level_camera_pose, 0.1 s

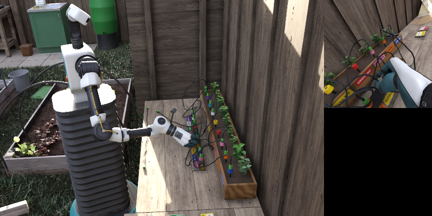R 140 978 1472, 77 53 35, 42 0 -91, 0, tips 15 36 124, 16 53 126, 6 44 74, -10 40 65, -21 39 59. Base. Camera 1066, -3 47 88, 100 6 0
R535744618577553535542500409000t500500500i500500500m500500500r500500500l500500500 B500500500

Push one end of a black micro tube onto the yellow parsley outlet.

R535746618577553535542500409000t502521492i504477490m500500498r500500498l501500497
